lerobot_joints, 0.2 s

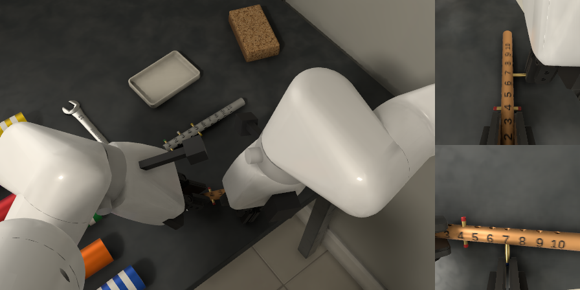R joints 6 25 18 121 5 24 29, 551 -91 30, 10 22 -97, -18 -95 -24, 3. L joints 29 44 -9 89 61 57 -118, 604 -23 38, -13 -65 -75, -98 20 0, 14. Camera 307 73 687, 47 -22 -86, -45 -89 -1
{"right_j1.pos": 6.0, "right_j2.pos": 24.8, "right_j3.pos": 18.2, "right_j4.pos": 121.4, "right_j5.pos": 5.1, "right_j6.pos": 24.4, "right_j7.pos": 28.7, "right_grip.pos": 3, "left_j1.pos": 29.0, "left_j2.pos": 44.4, "left_j3.pos": -9.5, "left_j4.pos": 88.5, "left_j5.pos": 60.8, "left_j6.pos": 57.0, "left_j7.pos": -118.5, "left_grip.pos": 15}

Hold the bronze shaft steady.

{"right_j1.pos": 6.0, "right_j2.pos": 25.7, "right_j3.pos": 17.8, "right_j4.pos": 119.9, "right_j5.pos": 4.8, "right_j6.pos": 25.1, "right_j7.pos": 28.5, "right_grip.pos": 0, "left_j1.pos": 29.0, "left_j2.pos": 44.4, "left_j3.pos": -9.5, "left_j4.pos": 88.5, "left_j5.pos": 60.8, "left_j6.pos": 57.1, "left_j7.pos": -118.4, "left_grip.pos": 0}
